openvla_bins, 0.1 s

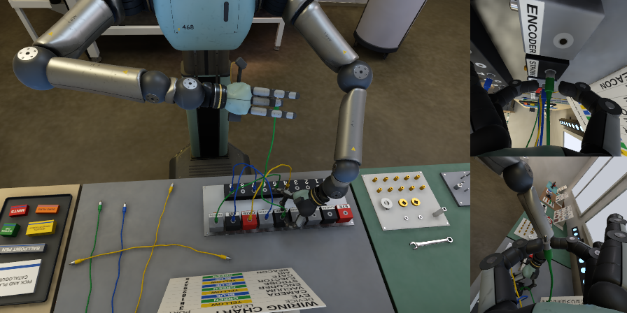R 116 -140 738, 97 5 23, 21 27 -94, 6, tips 0 -15 127, 23 86 142, 0 8 130, -23 78 145. L 174 214 1046, -61 51 60, 19 84 -52, 26, tips 0 22 129, 23 -101 131, 0 -21 131, -23 -98 133. Base. Camera 1049, 5 -56 -83

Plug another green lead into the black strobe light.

128 128 128 128 128 128 0 128 128 128 128 128 128 128 128 128 128 128 128 135 123 121 128 128 128 62 128 128 128 128 128 127 128 128 128 128 128 128 128 128 128
